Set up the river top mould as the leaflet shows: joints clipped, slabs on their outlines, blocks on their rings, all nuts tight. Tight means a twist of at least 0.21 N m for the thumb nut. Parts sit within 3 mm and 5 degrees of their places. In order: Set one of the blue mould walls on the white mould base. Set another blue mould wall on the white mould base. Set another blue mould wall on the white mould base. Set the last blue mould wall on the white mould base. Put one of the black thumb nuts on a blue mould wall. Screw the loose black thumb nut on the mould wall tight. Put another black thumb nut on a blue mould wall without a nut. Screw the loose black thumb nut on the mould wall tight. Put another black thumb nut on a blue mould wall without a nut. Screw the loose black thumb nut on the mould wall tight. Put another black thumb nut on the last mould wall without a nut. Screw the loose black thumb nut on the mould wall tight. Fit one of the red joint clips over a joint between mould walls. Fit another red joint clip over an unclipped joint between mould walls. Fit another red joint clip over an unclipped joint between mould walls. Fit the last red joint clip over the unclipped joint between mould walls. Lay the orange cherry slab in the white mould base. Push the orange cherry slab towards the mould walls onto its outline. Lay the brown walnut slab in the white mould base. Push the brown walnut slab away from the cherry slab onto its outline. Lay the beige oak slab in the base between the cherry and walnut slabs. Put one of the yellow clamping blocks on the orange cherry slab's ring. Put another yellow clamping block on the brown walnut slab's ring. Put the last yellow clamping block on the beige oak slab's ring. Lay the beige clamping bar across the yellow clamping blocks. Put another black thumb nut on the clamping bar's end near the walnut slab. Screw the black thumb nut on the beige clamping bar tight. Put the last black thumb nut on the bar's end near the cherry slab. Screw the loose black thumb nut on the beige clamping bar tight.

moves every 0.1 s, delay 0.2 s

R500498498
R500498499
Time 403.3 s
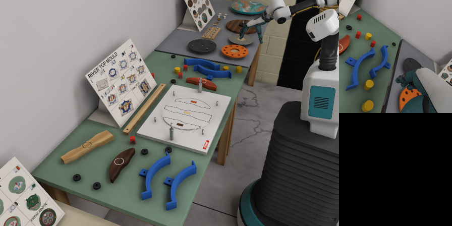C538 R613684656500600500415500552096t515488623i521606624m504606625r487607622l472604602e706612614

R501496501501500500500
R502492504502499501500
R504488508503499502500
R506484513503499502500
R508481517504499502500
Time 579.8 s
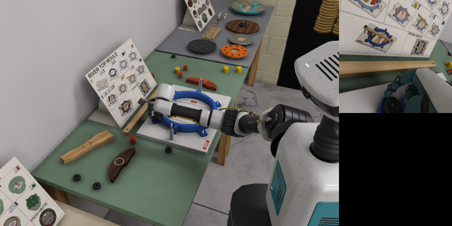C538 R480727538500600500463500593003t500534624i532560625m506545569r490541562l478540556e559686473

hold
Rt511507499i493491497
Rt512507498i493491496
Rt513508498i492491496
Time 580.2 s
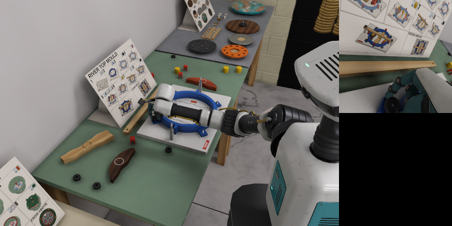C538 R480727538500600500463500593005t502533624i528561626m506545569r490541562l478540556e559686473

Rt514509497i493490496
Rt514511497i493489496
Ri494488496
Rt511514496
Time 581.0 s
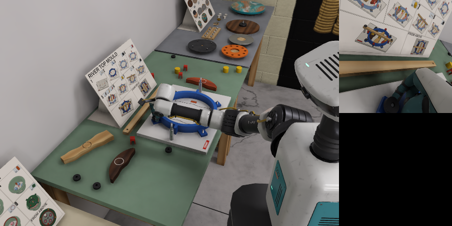C538 R480727538500600500463500593015t515526624i515568625m506545569r490541562l478540556e560686474

Rt490500500i509500500
Rt484505500i515495500
Rt484508500i515492500
Rt491509500i508491500
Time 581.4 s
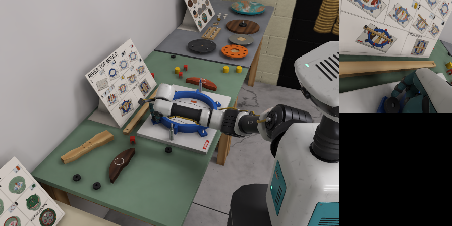C538 R480727538500600500463500593017t507525625i524569626m506545569r490541562l478540556e559686473

Rt501511499i499490498
Rt509512499i494488497
Rt511512498i493488496
Rt512507499i494490497
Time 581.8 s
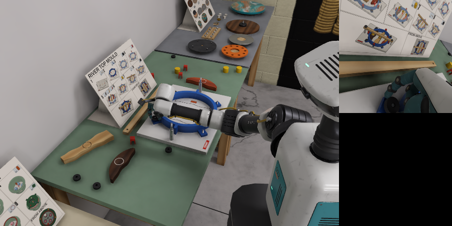C538 R480727538500600500463500593002t500535624i531559625m506545569r490541562l478540556e559686473

Ri493491497
Rt512507499i493491497
Rt512508498i492491496
Rt512509497i492490496
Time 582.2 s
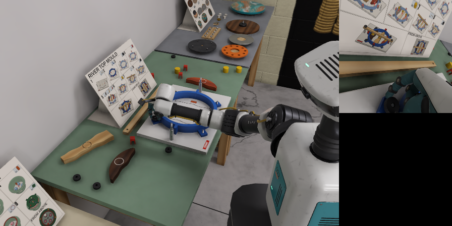C538 R480727539500600500463500593006t503532625i528561626m506545569r490541562l478540556e559686474

Rt512510497i492489496
Rt512512496i494488496
Rt510513496i496488496
Rt508514496
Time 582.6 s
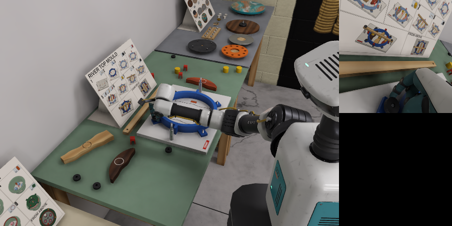C538 R480727539500600500463500593012t512528625i518565626m506545569r490541562l478540556e559686474

R500498498t502499500i498502500
Rt501495500i499505500
Rt499495500i500504500
Rt493498500i506502500
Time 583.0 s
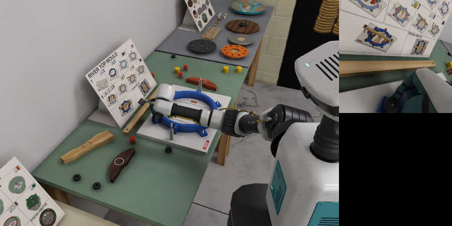C538 R480727538500600500463500593015t516526625i515568626m506545569r490541562l478540556e559686473

Rt486503500i513497500
Rt483507500i516493500
Rt488509499i512491499
Rt497510499i503491499
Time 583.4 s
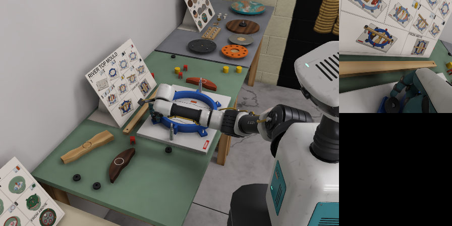C538 R480727538500600500463500593012t501527625i530565626m506545569r490541562l478540556e559686473

Rt506512499i496489498
Rt510512499i492488497
Rt511507500i494491498
Rt511507499i494492497
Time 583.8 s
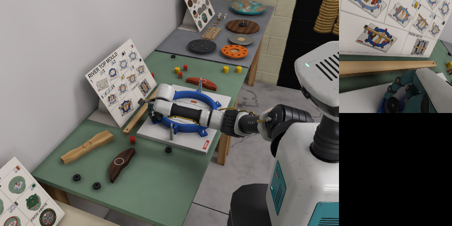C538 R480727538500600500463500593002t500535624i529559626m506545569r490541562l478540556e559686473

Rt512507499
Rt512508498i493492496
Rt513508497i493491496
Rt513509497i492491496
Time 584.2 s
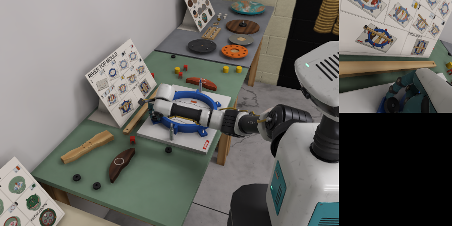C538 R480727538500600500463500593006t504532625i527561626m506545569r490541562l478540556e559686473

Rt512511496i493489496
Rt511513496i494488496
Rt509514496
Rt504500500i498501500
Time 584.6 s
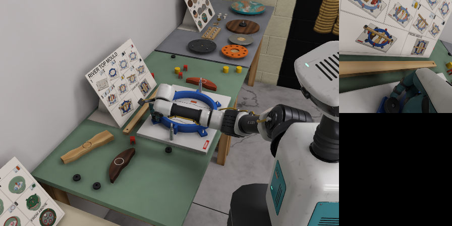C538 R480727538500600500463500593012t513528625i517565626m506545569r490541562l478540556e559686473

Rt502497500i499504500
Rt501496500i499504500
Rt497497499i504503499
Rt489500500i511499500
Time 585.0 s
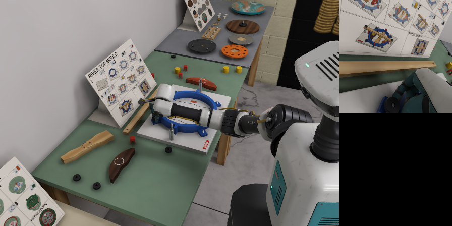C538 R480727538500600500463500593017t516525625i515569626m506545569r490541562l478540556e559686473

Rt484505500i516495500
Rt484508500i514492500
Rt493510499i507491499
Rt503511499i498490498
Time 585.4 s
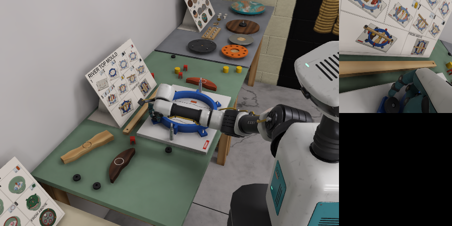C538 R480727538500600500463500593010t499529625i532564626m506545569r490541562l478540556e559686473

Rt510513499i493488497
Rt512508500i493490498
hold
Rt511508499i494491497
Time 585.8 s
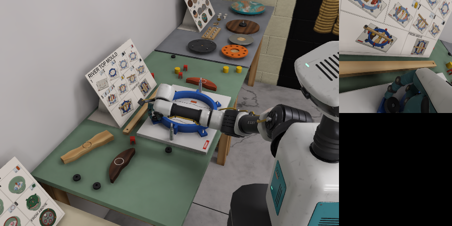C538 R480727538500600500463500593003t501534625i530560626m506545569r490541562l478540556e559686473

Rt512508498i493491496
Rt513508498i492491496
Rt514509497i492491496
Rt513511497i492490496
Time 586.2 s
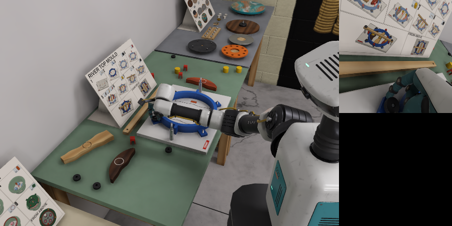C538 R480727538500600500463500593009t505530625i525563626m506545569r490541562l478540556e559686473

Rt513512496i494488496
Ri496487496
Rt506501499i496500499
Rt504499499i498502499
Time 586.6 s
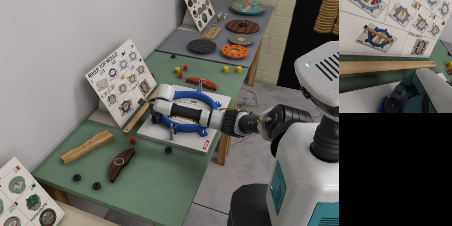C538 R480727538500600500463500593013t513527625i517566626m506545569r490541562l478540556e559686473

Rt502497500i499504500
Rt499497500i501502500
Rt492499500i508500500
Rt485503500i514496500
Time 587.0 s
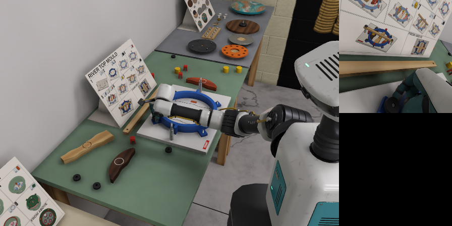C538 R480727538500600500463500593018t516524624i515570626m506545569r490541562l478540556e559686473

Rt483508500i515493500
Rt489509500i509492500
Rt499511500i501491499
Rt508512499i495488497
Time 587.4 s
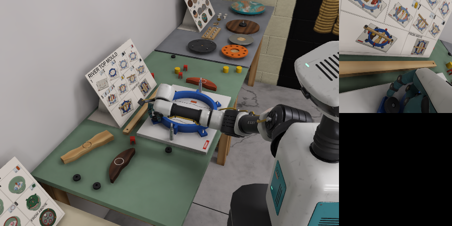C538 R480727538500600500463500593010t498529625i532563626m506545569r490541562l478540556e559686473

Rt511512498i493487496
Rt511508499i494491497
Rt512507499i494491497
Rt512507499i493491497
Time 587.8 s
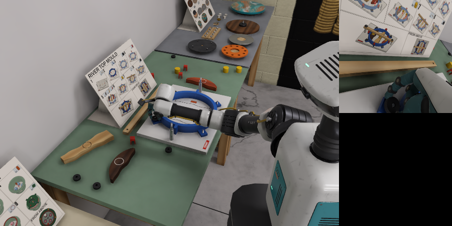C538 R480727538500600500463500593003t501534624i530559625m506545569r490541562l478540556e559686473

Rt512508498i493491496
Rt512509497i492491496
Rt513510497i493490496
Rt512512496i493489496
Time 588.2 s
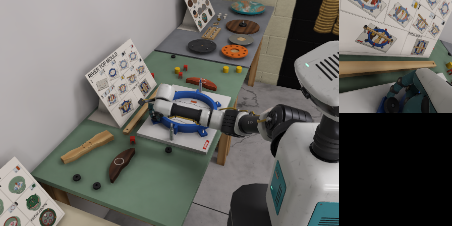C538 R480727538500600500463500593010t507529625i523564626m506545569r490541562l478540556e559686473

Rt511513496i495488496
hold
Rt503499500i498501500
Rt501496500i499504500
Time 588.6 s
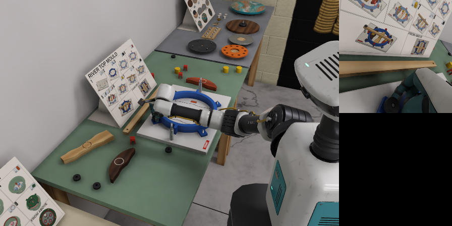C538 R480727538500600500463500593012t516528625i515565626m506545569r490541562l478540556e559686473

Rt500496500i500504500
Rt495497500i505503500
Rt488501500i512499500
Rt483506500i516494500
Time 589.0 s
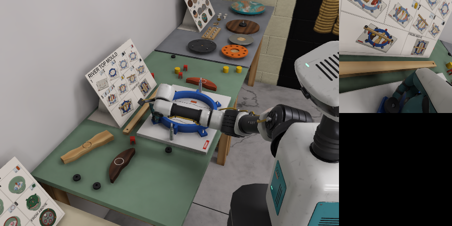C538 R480727538500600500463500593018t515524625i516569626m506545569r490541562l478540556e559686473

Rt485508499i513492499
Rt495510499i505491499
Rt505512499i497489498
Rt510513499i492487497
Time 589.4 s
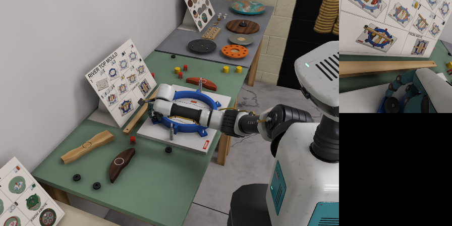C538 R480727538500600500463500593005t499533624i532560625m506545569r490541562l478540556e559686473

Rt511508500i493491498
hold
Rt511507499i494492497
Rt512508498i494491496
